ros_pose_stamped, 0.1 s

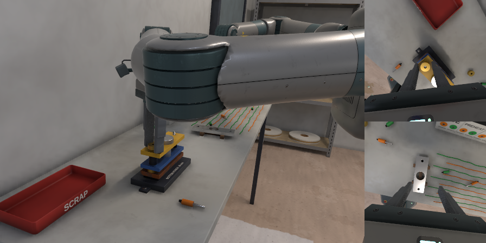R 470 -363 945, 0 0 -100, -6 -100 0, 84. L 592 123 913, 0 0 -100, 74 -67 0, 41. Base. Camera 381 786 1194, 20 -94 -29, -97 -22 6
right_pose: {position: {x: 0.4695, y: -0.3628, z: 0.9447}, orientation: {x: 1.000, y: -0.029, z: -0.002, w: 0.001}}
right_gripper: {position: 0.0840}
left_pose: {position: {x: 0.5922, y: 0.1230, z: 0.9134}, orientation: {x: 0.913, y: 0.407, z: 0.000, w: 0.000}}
left_gripper: {position: 0.0409}
base: {forward: 0.0000, left: 0.0000, turn_left: 0.000}

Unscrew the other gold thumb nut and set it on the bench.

right_pose: {position: {x: 0.4696, y: -0.3625, z: 0.9446}, orientation: {x: 1.000, y: -0.029, z: -0.002, w: 0.001}}
left_pose: {position: {x: 0.5919, y: 0.1226, z: 0.9136}, orientation: {x: 0.995, y: 0.096, z: 0.000, w: 0.000}}
base: {forward: 0.0001, left: 0.0000, turn_left: 0.000}
